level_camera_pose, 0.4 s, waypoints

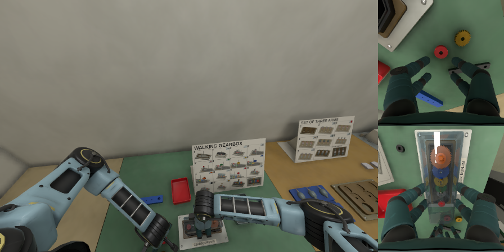R 53 688 142, 0 100 -1, 13 -1 -99, 48, tips 18 -32 130, 19 33 131, -19 33 131, -19 -32 131. L -131 733 104, -12 99 7, -54 0 -84, 39, tips 18 27 131, 19 -28 131, -19 -28 131, -19 28 131. Base. Camera 780, 0 66 76, 100 0 0
R513672286500600499513499401048t500500500i500500500m500500500r500500500 L467683276488599507446500416039t500500500i500500500m500500500r500500500 B500500500

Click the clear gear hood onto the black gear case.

R513679285500600499513499401033t500523493i500462485m500462485r500537486 L467683276488599508446500416038
